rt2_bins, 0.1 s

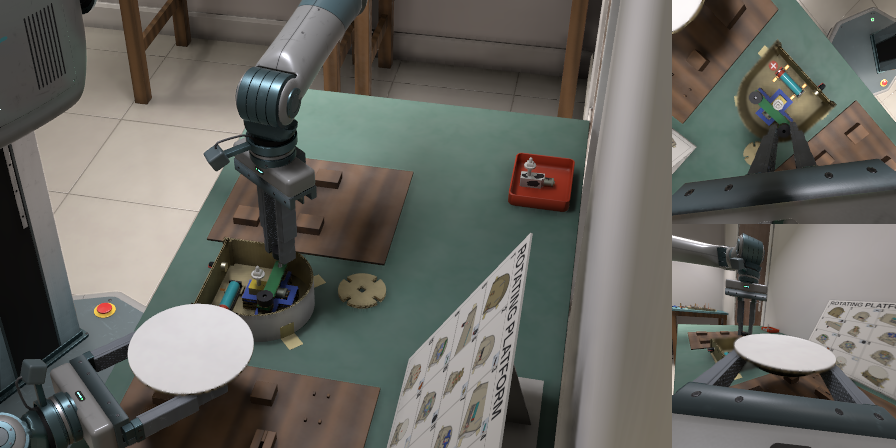R 657 -204 97, 30 95 0, 95 -30 0, 114. L 591 46 76, 1 0 -100, -98 22 -1, 23. Base. Camera 1410 -852 1093, -48 61 -63, 79 61 -2

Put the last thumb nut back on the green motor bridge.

0 128 128 128 128 128 128 33 128 128 128 128 128 130 255 128 128 128
